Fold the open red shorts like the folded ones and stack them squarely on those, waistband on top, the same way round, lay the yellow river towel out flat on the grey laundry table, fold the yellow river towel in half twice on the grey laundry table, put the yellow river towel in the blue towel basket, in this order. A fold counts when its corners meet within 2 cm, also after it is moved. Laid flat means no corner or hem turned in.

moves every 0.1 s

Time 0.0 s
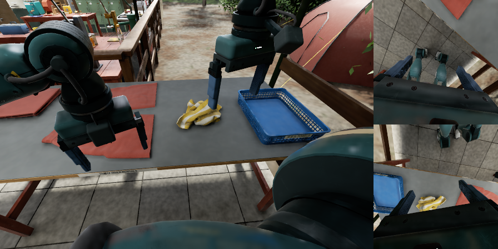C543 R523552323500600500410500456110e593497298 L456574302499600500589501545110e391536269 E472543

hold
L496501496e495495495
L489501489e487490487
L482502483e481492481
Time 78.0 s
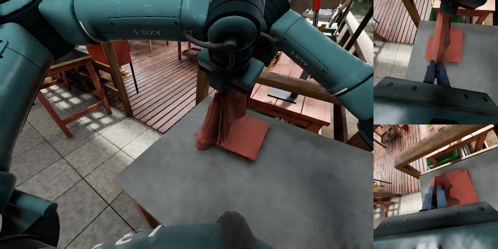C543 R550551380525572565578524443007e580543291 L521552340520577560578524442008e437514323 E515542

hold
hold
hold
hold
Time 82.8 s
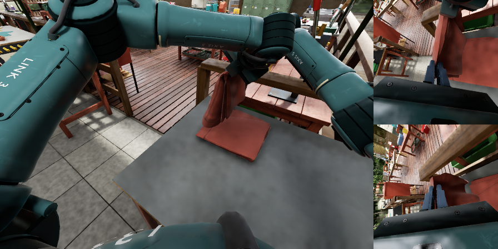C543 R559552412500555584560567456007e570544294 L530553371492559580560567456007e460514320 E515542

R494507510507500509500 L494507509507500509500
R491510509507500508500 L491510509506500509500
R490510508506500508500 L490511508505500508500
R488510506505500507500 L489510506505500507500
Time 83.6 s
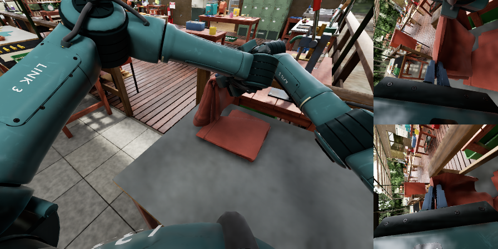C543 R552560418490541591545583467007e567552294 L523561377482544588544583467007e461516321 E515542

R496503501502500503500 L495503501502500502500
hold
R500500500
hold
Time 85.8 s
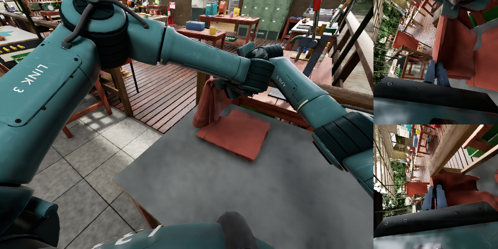C543 R551561418489539591542585469007e566553294 L522562378481542589542585468007e461516321 E515542

R500509500 L500509500500500500500
R500512500500501499500 L500512500
R501513500 L500514500
R500515500499500499500 L500515499500500499500
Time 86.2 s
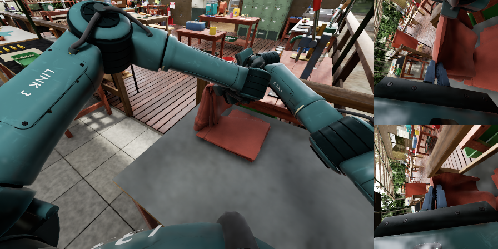C543 R551566418490540591543584468007e566555294 L522568378482543589543585468007e462519322 E515542

R500516500 L500516500
R500517499499500499500 L500517499499500499500
R501519499 L501518499498500499500
R504519498499500498500 L503519497498500498500
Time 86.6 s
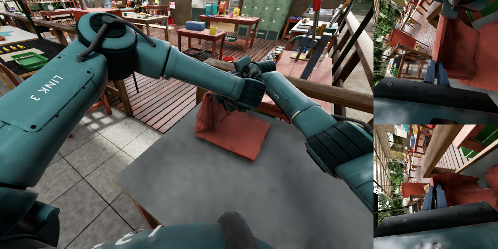C542 R551574418490541591544583467007e565558293 L522575378482545588544583467007e462522322 E515542

R506520496498500497500 L506520495498500497500
R509520493498500496500 L508520493498500497500
R511520492498500496500 L510521492498500497500
R512520491497500497500 L511520492497500497500
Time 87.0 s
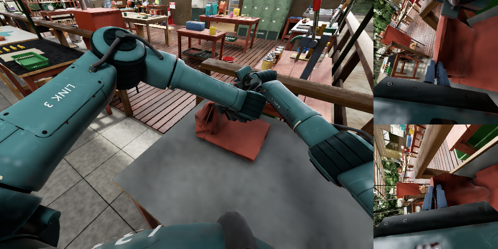C542 R555583415493545589549579464007e568562292 L526584375485548586548580464007e465527323 E515542

R512519491497500497500 L512519491497500496500
R513519491498500497500 L513518490498500496500e507516500
R515517490498500496500 L514518490498500497500e508516499
R515517489497500496500 L515517489497500497500e512512497
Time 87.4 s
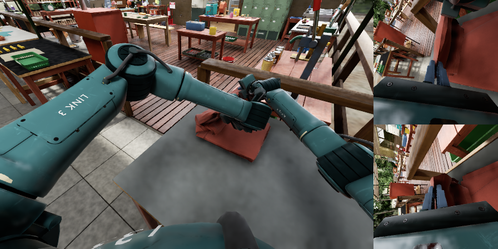C543 R561591411495549587553575461007e574567289 L532592371487552584552576461007e469533322 E515542

R516516489497500497500 L515516488497500496500e511511497
R515516489498500497500 L515516489498500496500e512511496
R515515489498500497500 L515516490498500497500e511512496
R515515490498500497500 L514516490498500497500e510512496
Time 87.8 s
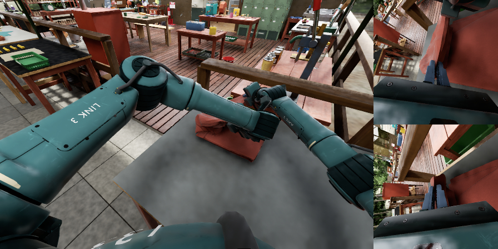C543 R567598406498552585556571458007e579572285 L538599366490556582556572458007e474539321 E515542

R514513491498500497500 L513514490498500497500
R512516491498500498500 L513515490498500498500
R512513491499500498500 L512512491498500498500
R511512491499500498500 L511513491498500498500
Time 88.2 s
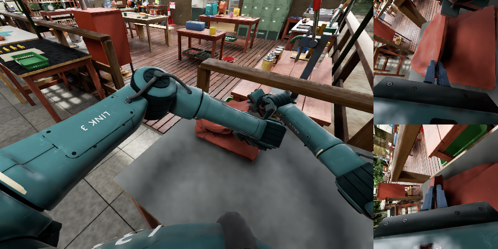C542 R572603402499554584559568457007e583574282 L543604362492558581558569456007e478542319 E515542

R511511492499500498500 L510511492
R510511493499500498500 L510510493499500498500
R509509494499500498500 L509510493
R508508495 L508509494499500499500
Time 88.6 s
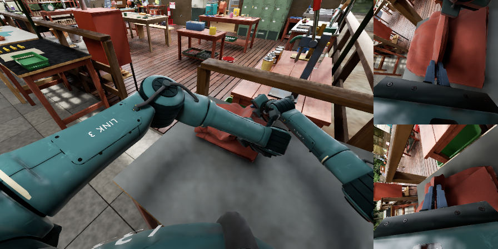C542 R576608399501555583560566456007e586576279 L547609359493560580560567456007e482546316 E515542

R507507495499500499500 L507507495499500499500
R505505497 L504504497
hold
hold
hold
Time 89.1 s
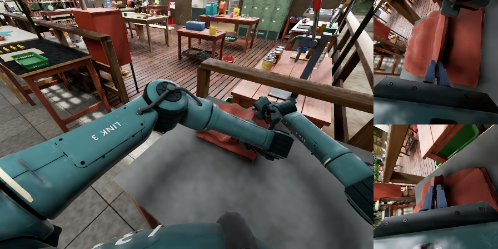C542 R578609398501556583561566455007e587577278 L549610358493560580560566455007e483548315 E515542

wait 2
R503500498 L503500498500500499500
R506501495499500499500 L506501496499500499500
R509502493 L509502493499500499500
R510503493499500499500 L511503492499500498500
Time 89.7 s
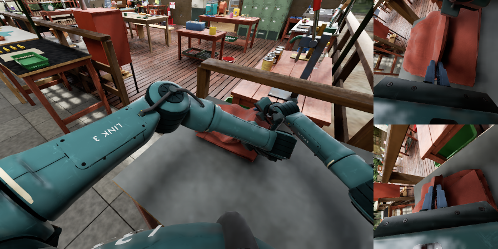C542 R580610396501557582561565454007e589577276 L551611356494561579561565455007e485548314 E515542

R512504492498500498500 L512504491499500497500
R512504491498500497500 L512505491498500497500
R513505490498500497500 L513505491497500497500
R513506491497500496500 L513505491497500496500
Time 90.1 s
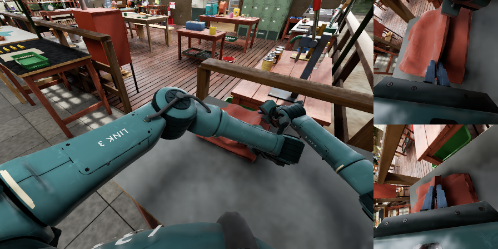C542 R585612393503559581563561453007e593578273 L556613353496563577564561453007e488550311 E515542

R512506492497500496500 L512506491497500496500
R510505493497500496500 L511507492497500496500
R509505493498500497500 L509506493498500497500
R508505495498500497500 L507504495499500497500
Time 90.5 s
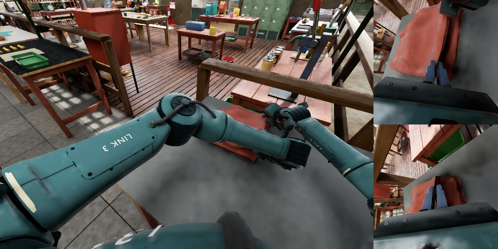C542 R589614389507562579566556450007e595578271 L560615349500566575567556451007e491552309 E515542

R505504497 L504502497
R501501499
hold
hold
hold
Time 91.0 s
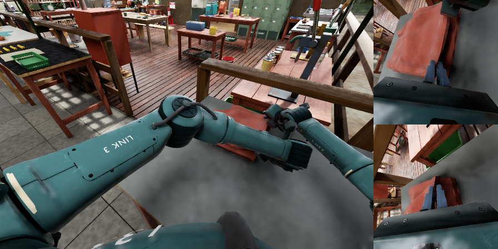C542 R590615389508562578567554450007e595578271 L561616348501567575567555450007e491553309 E515542

R498500501 L498500501 B499499500
R496500503 L496500503 B499496499
R493500505 L494500504 B498494499
R492500506 L492500506 B497492499
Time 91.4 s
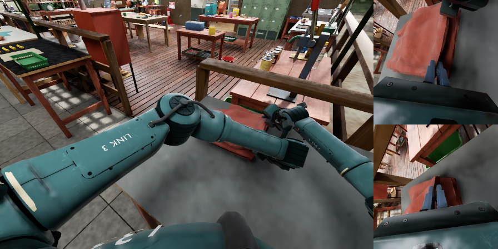C543 R588615390507563578567554450007e594578272 L559616350501567574567555450007e489552310 E515542

R489500507500499500500 L489500507 B496490498
R487499508 L488499508 B496488498
R486500509 L487500509499499500500 B496487497
R484500511 L485500510 B495486497
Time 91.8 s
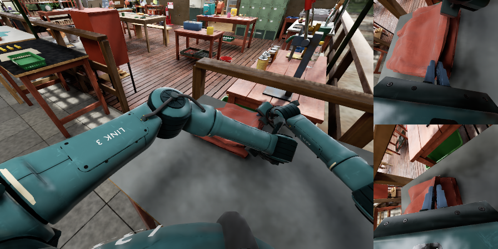C543 R583615394507563578567555450007e589577276 L554616354500567574568554450007e484551314 E515542

R483500511500499499500 L484500510500499500500 B494485497
R484499510 L485500510 B494485498
R485500510 L486500509 B495486498
R485501510 L486499510 B496487498
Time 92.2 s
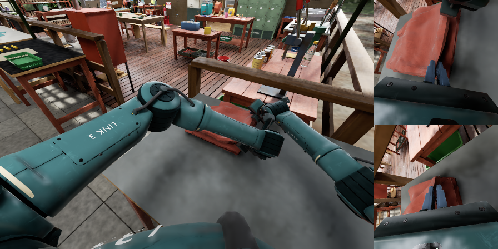C542 R576615399506562578568554451007e583576281 L548616358500567574568555451007e479550318 E515542

R486500509 L486500509500499500500e486502507 B496488498
R488499507500499500500 L489500507e490502505 B496489498
R490500506 L491500505 B496491498
R492500505 L493499505 B497493498
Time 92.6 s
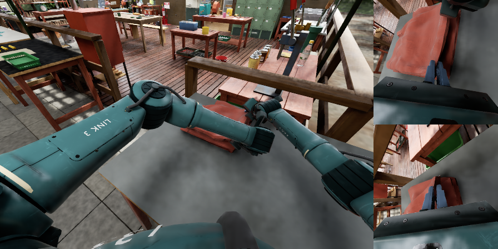C542 R571615402506562578569554452007e577575284 L543616361499567574568555452007e475550320 E515542

R495501503 L494500503 B498495499
R497500502
hold
hold
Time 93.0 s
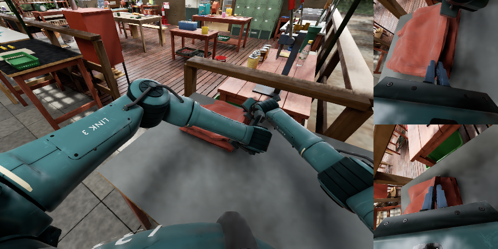C542 R570615402506562578569554452007e576574285 L542616361499567574568555452007e474549320 E515542

L500500500
hold
hold
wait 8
R500500498501500501500 L500500498501500501500
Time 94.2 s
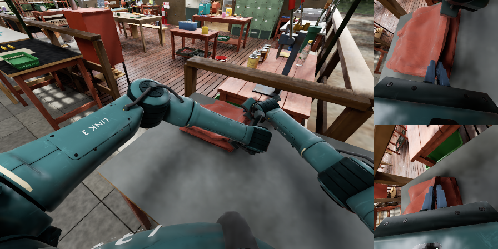C542 R570615402506562578569554452007e576574285 L542616361499567574568555452007e474549320 E515542

R501500495501500502500 L501500495501500502500
R502500494502500503500 L502500494502500502500
R501501495502500503500 L502501494502500503500
R501502495502500503500 L501501495502500503500
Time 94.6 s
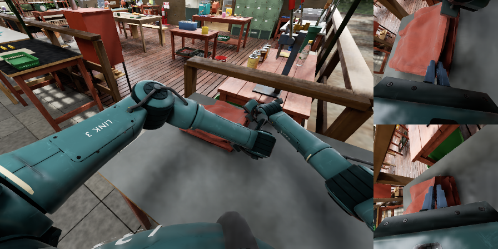C542 R571616400503560580566558453007e580577282 L543617359496565576566559453007e476550319 E515542

R500502496502500503500 L501502495502500503500
R501503496502500503500 L501503496502500503500
R500503497502500503500 L501503496502500503500
R500504497503500504500 L500504498502500504500
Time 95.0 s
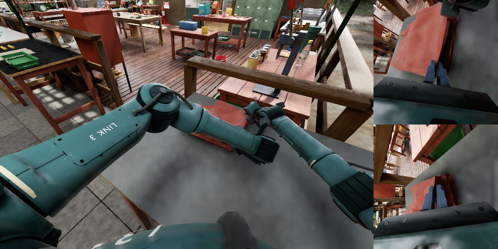C542 R571617399501558581564562455007e582579280 L543618358494562578564563455007e479551318 E515542

R500505499503500504500 L500505499503500504500
R500505500502500504500 L499505499502500504500
R499506500502500503500 L499505499502500503500
R499506500502500502500 L499505500502500502500
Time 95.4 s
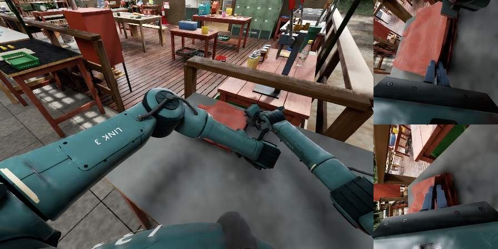C542 R571619398498555583560567457007e582581278 L543620358491559580560567457007e482552316 E515542

R499506501502500502500 L499506500502500502500
R499506501501500503500 L499506501501500502500
R499506500501500502500 L499505501501500502500
R499504500501500501500 L499503500
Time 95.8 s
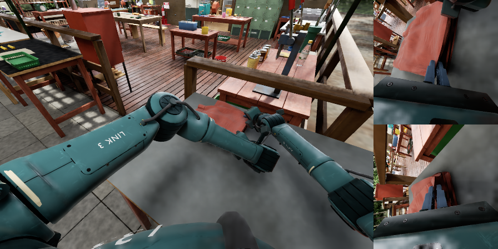C542 R571621399496553585558570459007e581582278 L543622358489557582558570459007e483554315 E515542

hold
hold
R500501501500500500523 L500500501500500501523
R500500501 L500499501
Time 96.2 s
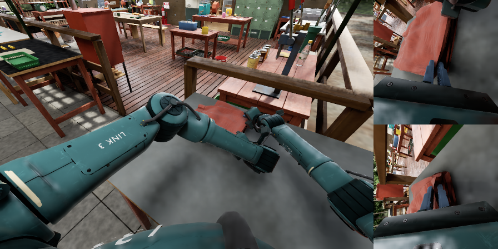C542 R571621399496552585558571459016e581583278 L543622358489556582557571459014e483554314 E515542

R500499501 L500498500
R499497500499500501500 L500497500500499500500
R500496500 L500497500
R501496500 L501497500
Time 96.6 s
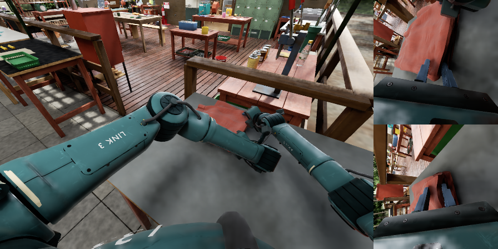C542 R570620399496553585557571459030e582582278 L543621358488556582558571459030e483554314 E515542

L500497501
R500498501
L500499500
hold
hold
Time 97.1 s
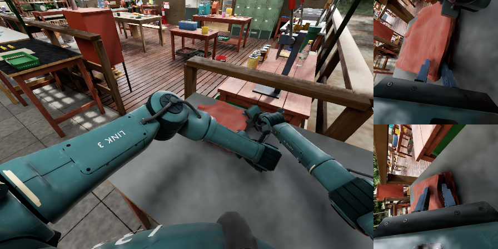C542 R571620399496553585557571459030e582582278 L543620358488556582558571460030e483553314 E515542

R505499496500500499500 L505500496499500499500
R509499493 L511499492
R513499490499500498500 L515499489499500498500
R514499490499499498500 L517499488498500497500
